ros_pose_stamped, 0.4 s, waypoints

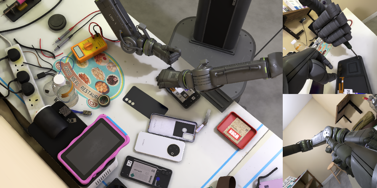R 348 -60 129, -54 84 8, 84 53 15, 0, tips 59 78 67, 19 36 49, 5 34 44, -10 33 39, -23 30 41. L 455 -99 38, 0 -21 -98, 0 98 -21, 6, tips 12 -26 105, 13 -52 105, 5 -37 62, -8 -34 56, -18 -33 50. Base. Camera 1045 67 1380, -36 -16 -92, -34 94 -3
right_pose: {position: {x: 0.3476, y: -0.0602, z: 0.1292}, orientation: {x: -0.277, y: -0.620, z: -0.399, w: 0.616}}
right_gripper: {position: 0.0000}
right_thumb: {thumb_x: 0.0587, thumb_y: 0.0777, thumb_z: 0.0672}
right_index: {index_x: 0.0192, index_y: 0.0357, index_z: 0.0494}
right_middle: {middle_x: 0.0050, middle_y: 0.0344, middle_z: 0.0435}
right_ring: {ring_x: -0.0098, ring_y: 0.0333, ring_z: 0.0393}
right_little: {little_x: -0.0234, little_y: 0.0301, little_z: 0.0410}
left_pose: {position: {x: 0.4550, y: -0.0986, z: 0.0382}, orientation: {x: 0.000, y: -0.995, z: 0.104, w: 0.002}}
left_gripper: {position: 0.0059}
left_thumb: {thumb_x: 0.0123, thumb_y: -0.0261, thumb_z: 0.1047}
left_index: {index_x: 0.0129, index_y: -0.0523, index_z: 0.1050}
left_middle: {middle_x: 0.0051, middle_y: -0.0369, middle_z: 0.0625}
left_ring: {ring_x: -0.0083, ring_y: -0.0340, ring_z: 0.0556}
left_little: {little_x: -0.0182, little_y: -0.0327, little_z: 0.0501}
base: {forward: 0.0000, left: 0.0000, turn_left: 0.000}

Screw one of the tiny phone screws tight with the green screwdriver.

right_pose: {position: {x: 0.3632, y: -0.0521, z: 0.1270}, orientation: {x: -0.374, y: -0.560, z: -0.499, w: 0.545}}
right_thumb: {thumb_x: 0.0541, thumb_y: 0.0806, thumb_z: 0.0671}
right_index: {index_x: 0.0187, index_y: 0.0370, index_z: 0.0470}
right_middle: {middle_x: 0.0044, middle_y: 0.0377, middle_z: 0.0437}
right_ring: {ring_x: -0.0101, ring_y: 0.0349, ring_z: 0.0390}
right_little: {little_x: -0.0236, little_y: 0.0309, little_z: 0.0399}
left_pose: {position: {x: 0.4555, y: -0.0988, z: 0.0381}, orientation: {x: 0.000, y: -0.995, z: 0.103, w: 0.002}}
left_gripper: {position: 0.0060}
left_thumb: {thumb_x: 0.0121, thumb_y: -0.0257, thumb_z: 0.1040}
left_index: {index_x: 0.0126, index_y: -0.0529, index_z: 0.1050}
left_middle: {middle_x: 0.0051, middle_y: -0.0366, middle_z: 0.0632}
left_ring: {ring_x: -0.0083, ring_y: -0.0338, ring_z: 0.0564}
left_little: {little_x: -0.0180, little_y: -0.0327, little_z: 0.0502}
base: {forward: -0.0003, left: 0.0004, turn_left: 0.000}
